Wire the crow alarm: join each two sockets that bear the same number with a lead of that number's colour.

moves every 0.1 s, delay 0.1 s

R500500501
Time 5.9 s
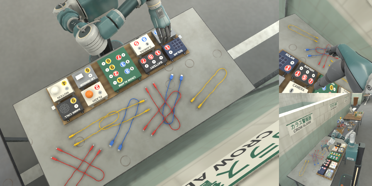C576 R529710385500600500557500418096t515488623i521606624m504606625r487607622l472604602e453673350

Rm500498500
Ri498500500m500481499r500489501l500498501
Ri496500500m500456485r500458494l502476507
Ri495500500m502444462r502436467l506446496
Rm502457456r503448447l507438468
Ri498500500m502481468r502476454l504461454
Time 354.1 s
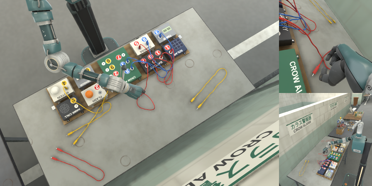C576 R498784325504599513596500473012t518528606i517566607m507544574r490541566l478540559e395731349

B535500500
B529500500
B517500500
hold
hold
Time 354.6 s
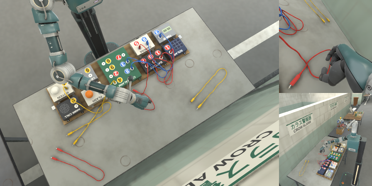C576 R507785310503599514596500473012t518528606i517566607m507544574r490541566l478540559e403731336

hold
hold
hold
hold
hold
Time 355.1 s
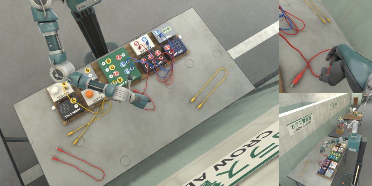C576 R506784312504599513596500473012t518528606i517566607m507544574r490541566l478540559e403731337

hold
hold
hold
R495501514507492499500
R491504526515484497500
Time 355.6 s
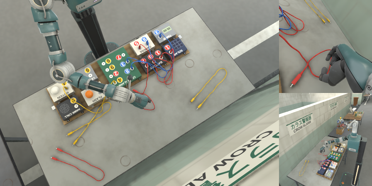C576 R506784312504599515597500474012t518528606i517566607m507544574r490541566l478540559e403731336

R489510529521483496500
R491515526523487497500
R494517518518492498500
R498517511511496499500
R499510505505499500500
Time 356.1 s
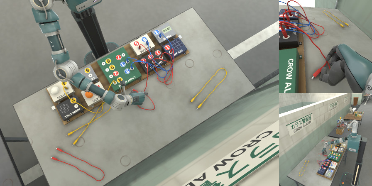C576 R502791325502588547600500497012t518528606i517566607m507544574r490541566l478540559e406735340

R500503502502500500500
R500499501
hold
R500498501
R500490501
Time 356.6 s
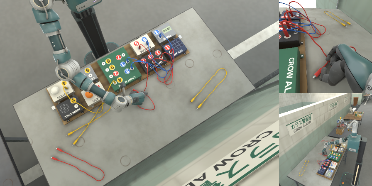C576 R501792326501587550600500498012t518528606i517566607m507544574r490541566l478540559e408736341

R500480501500498500500
R499470502500493500500
R497463504500487501500
R494459506500483501500
R491458508500482500500
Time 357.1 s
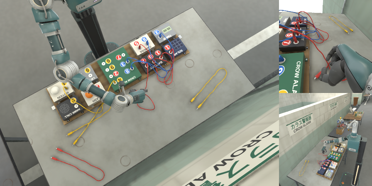C576 R500778326494587550599500511012t518528606i517566607m507544574r490541566l478540559e408732338

R485459510500481500500
R480462513500481500500e497483488
R473471516501481501500
R470481518501483501500
R480491513501489501500
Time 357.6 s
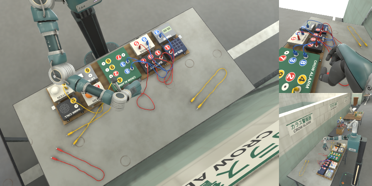C576 R489760332478587545590500544012t518528606i517566607m507544574r490541566l478540559e406724332

R493497506
hold
R501500501500500500500
hold
B506504500
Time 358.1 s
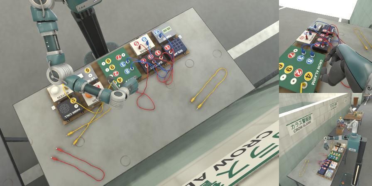C576 R485759334475587543587500550012t518528606i517566607m507544574r490541566l478540559e403723331

B516510500
B528516501
B537521501
B542524501
B542525501
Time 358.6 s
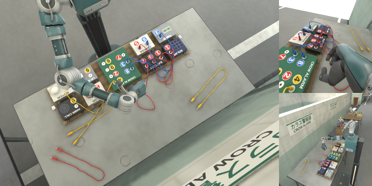C576 R498759327475587543587500550012t518528606i517566607m507544574r490541566l478540559e415723326

B538523501
B531518500
B522512500
B511506500
hold
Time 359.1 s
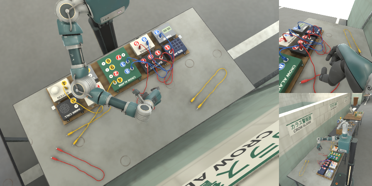C576 R516759318475586543586500550012t518528606i517566607m507544574r490541566l478540559e433724315

hold
hold
hold
hold
hold
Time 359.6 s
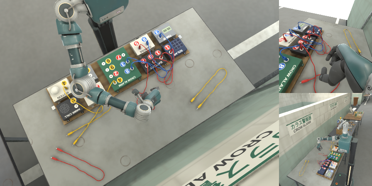C576 R515759318475586543587500550012t518528606i517566607m507544574r490541566l478540559e433724315

hold
hold
hold
R484508510500492500500
R468517519500483500500
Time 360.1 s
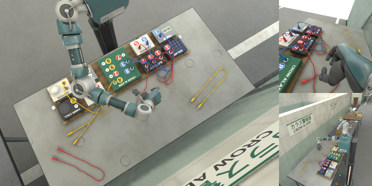C576 R515759318474587543586500551012t518528606i517566607m507544574r490541566l478540559e434723315

R465528520500479500500
R471536517500479500500
R479544513500479501500
R485545510500479501500
R490541507500482500500
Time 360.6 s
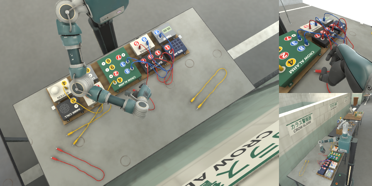C576 R499777326460587530561500579012t518528606i517566607m507544574r490541566l478540559e430729318

R494535505500485500500
R497527504500490500500
R499520503500495500500
R499511501499498500500
hold
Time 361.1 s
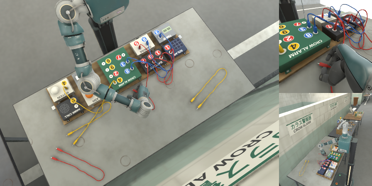C576 R496793327455586523544500590012t518528606i517566607m507544574r490541566l478540559e438733322

hold
hold
hold
R501501503
R502502505
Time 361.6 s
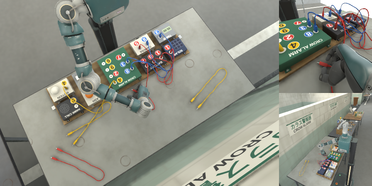C576 R496793327455587522544500590012t518528606i517566607m507544574r490541566l478540559e438733323

R502503506
R501503506500500499500
R501503504
R500504502
R500504502
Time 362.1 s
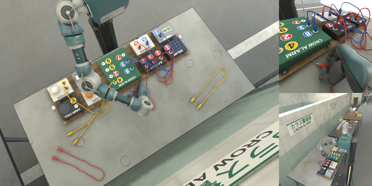C576 R497795329456587522544500590012t518528606i517566607m507544574r490541566l478540559e438734324

R500504502
R500504501
R500505501
R500505502
R501504502
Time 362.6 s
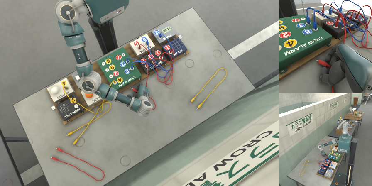C576 R497798329456587522544500590012t518528606i517566607m507544574r490541566l478540559e439735324

R501504501l501499500
R500499501
Ri500500501l501499501
Rr500499500
R500500502
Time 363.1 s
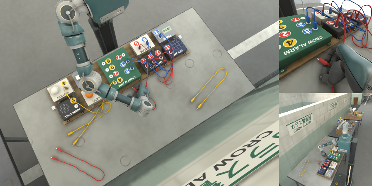C576 R497798329456587522544500590012t518528606i517566608m507544574r490541566l479539560e439735324

hold
Rl500501500
Rr499501500
hold
hold
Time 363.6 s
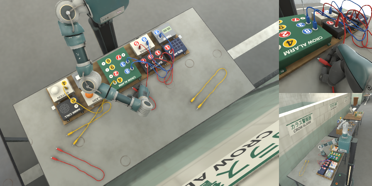C576 R497798329456587522544500590011t518528606i518566608m507544574r490540566l479539560e439735324

hold
R500500502500502501500
R500499503500505501500
R500499503500508500500i500500499
R500499504500510500500r501500500
R500499504500510501500i499500500
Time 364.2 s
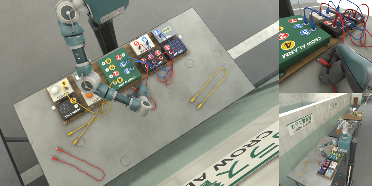C576 R497798329457587525550500587011t518528606i518566608m507544574r490540566l479539560e436736325

R500498504500510501500i500500501
R500499503500508500500
R500501502500505500500
R500503502
R500504501
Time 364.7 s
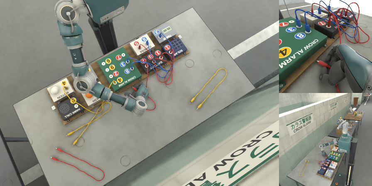C576 R497798331461586531562500578011t518528606i518566608m507544574r491540566l479539560e431738325

R500504501
R500499501r499500500
Rl500499500
hold
hold
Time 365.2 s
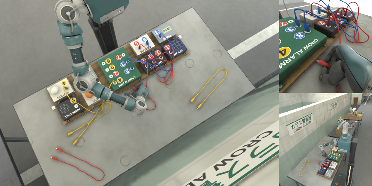C576 R497798331461586532563500578011t518528606i518566608m507544574r490540566l479539560e431738325

Rl500500499
hold
hold
hold
Rt500505500i500495500
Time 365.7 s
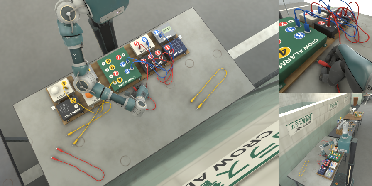C576 R497798331461586532563500578011t518528606i518566608m507544574r490540566l479539559e431738325

hold
Ri501494500
Rt500502500i501494500
Ri501494500
Rt500502500i501494500
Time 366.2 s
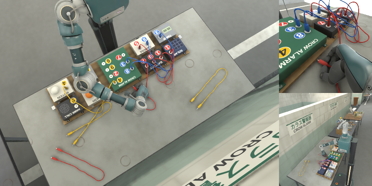C576 R497798331461586532563500578003t518533606i518559608m507544574r490540566l479539559e431738325

Rt500502499i500496498
Rt501510495i502490494m500500497r500500498l500501498
Rt502517491i503484489r500500497l501500497
Rt502518490i503483489m500500497l501501497
Rm500500497r500500497
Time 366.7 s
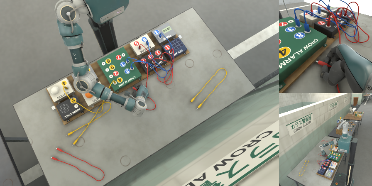C576 R497798331461586532563500578000t517534606i520555608m507544572r490540564l478539558e431738325

Rm500500497r500500497l501501498
R500499501i503483488m500500497l500500498
R500496501t503517490m500500497r500500497l500500498
R500490501
R500484501m500500497r500501497l500501498
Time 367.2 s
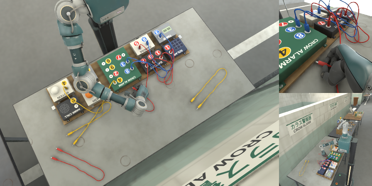C576 R497797331461586532562500578000t517535606i519555609m507544568r490540560l479540554e431738325

R501476502499504499500
R501469503498512498500m500500497r500501498l500501498
R500465503495519496500
R499464503493522494500
R500464505490523493500m500501499r500501499l500501499
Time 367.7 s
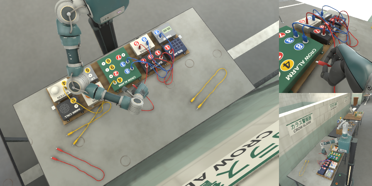C576 R497784331468589534574501567000t517535606i519555609m507544564r490541557l478541552e420736323

R501464507487522492500
R501465510484519492500
R501467512482517492500r500501499
R502470515480515492500
R502473518478513493500
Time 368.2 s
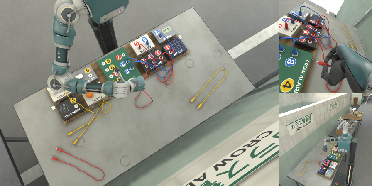C576 R498766334493598517594501535000t517535606i519555609m507545563r490542556l478542551e400732324

R502479516482509495500
hold
R501498502498501500500
hold
hold
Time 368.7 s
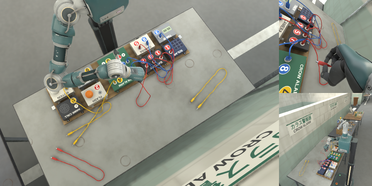C576 R499758338501600493598500521000t517535606i519555609m507545563r490543556l478542551e397732325

hold
B497500500
B487500500
B472500500
B458500500
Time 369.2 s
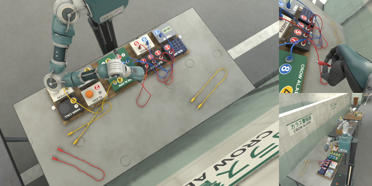C576 R497758340501600494598500521000t517535606i519555609m507545563r490543556l478542551e396732326

B448500500
B443500500
B442500500
B446500500
B453500500
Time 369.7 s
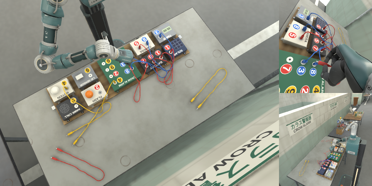C576 R482757366501600493598500521000t517535606i519555609m507545563r490543556l478542551e382732349

B465500500
B478500500
hold
hold
B500500500
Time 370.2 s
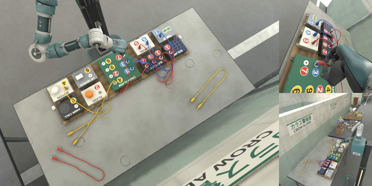C576 R474757377501600493598500521000t517535606i519555609m507545563r490543556l478542551e373732364

hold
hold
hold
R502501511490503499500
R504502518480507497500
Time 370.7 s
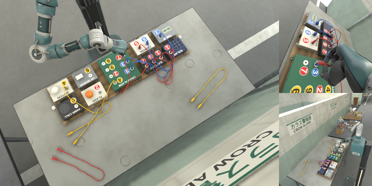C576 R475758377501600492598501521000t517535606i519555609m507545563r490543556l478542551e373732364

R504507521476507496500
R503514516475507497500
R502519511475506497500
R502520508475505498500
R501520506474503499500
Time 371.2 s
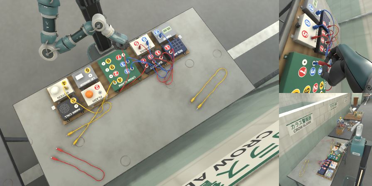C576 R476764383504587451600500508000t517535606i519555609m507545563r490543556l478542551e377743373

R501519505474503499500
R501518504474502498500
R501518503475502499500
R501517502481501499500
R502515501488500499500
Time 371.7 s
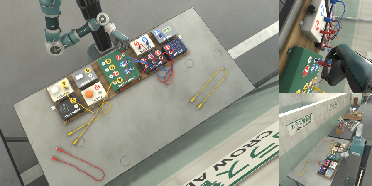C576 R476773384502557418600501503000t517535606i519555609m507545563r490543556l478542551e378751384

R501509501494500500500
hold
hold
R500502500498500499500
R500504500496500498500
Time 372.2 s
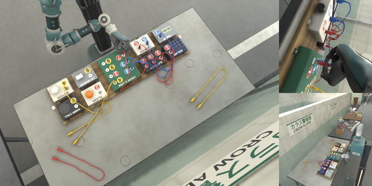C576 R477776384502550413600500502000t517535606i519555609m507545563r490543556l478542551e378752387

R500505501497500498500
R501505501
R501503501
hold
hold
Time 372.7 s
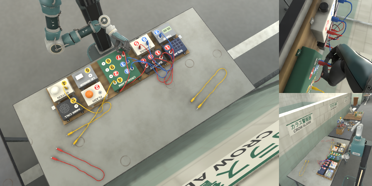C576 R477778383503547412600498502000t517535606i519555609m507545563r490543556l478542551e378753387

hold
R500502501
R500503501
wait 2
R500502502499500500500t504520488i504480486
R500502502499500499500t505524484i506477482
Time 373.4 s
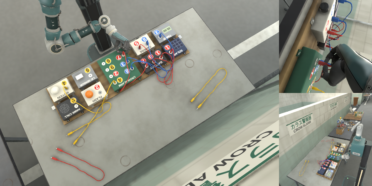C576 R477778383503547412600498502000t516535606i519555608m507545563r490543556l478542551e378753387

R499503502499500499500i506476481e499499498
R499504501498500499500t505525483
R500505501
R499507501
R499508501
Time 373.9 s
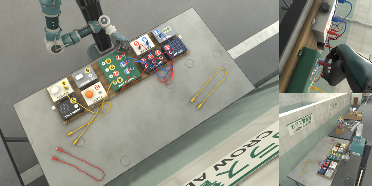C576 R477779384504544411600496502000t516535606i519555609m507545563r490543556l478542551e378753387

R499509501
R499510502
R498511501
R498512501
R498512500
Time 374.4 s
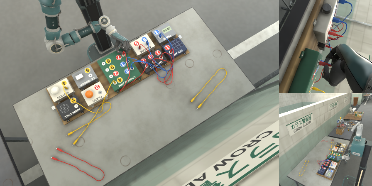C576 R477780384504544411600495502000t514536606i518556609m507545563r490543556l478542551e377753388

hold
R498510501
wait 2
R498508501
R499505501
R499503501
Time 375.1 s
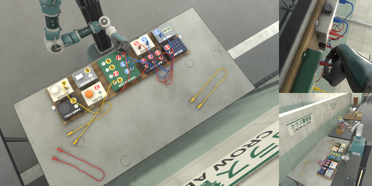C576 R476781384505544411600494502000t514536606i518556609m507545563r490543556l478542551e377753388

R499501501t506519489i505480486
R499501501t502507497i502492496
R499501501t499500500i500501500
Rt499499500
Rt499498500i499502500
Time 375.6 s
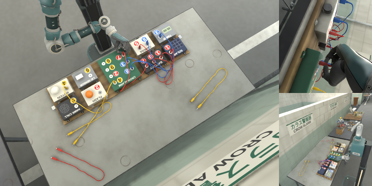C576 R476780384504545411600495502000t514535606i519556609m507545563r490543556l478542551e377753388

Rt500497500i500501500
Rt500494499i499506499m500500502r500499502l500499501
Rt502495500i499507498m500499506r500497503l501498504
Rt503498500r500498506l500499503
Ri500502500m500500506r500499504l501498506
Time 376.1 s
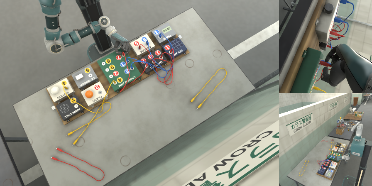C576 R476781384504545411600496502009t514530606i518563608m507544565r490541557l478541552e377753388

R500499503t502499500i500501500m500500506r500500503l500500503
R500494513r500500502l500500503
R500487522501500500500r500500502l500500502
R499474515507499500500r500500502e502500499
R498464501515498501500r500500502e498491485
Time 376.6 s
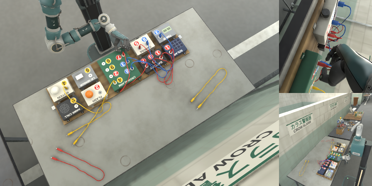C576 R476778388504545411600496502012t517528606i518566608m507544573r490540563l478540557e378754390

R495463489521496502500r500500502l501500501e492483475
R493468485525494503500r500500502e487476468
R490474482526492503500e481467462
R489478481525491503500l500499501
R492486487517493502500
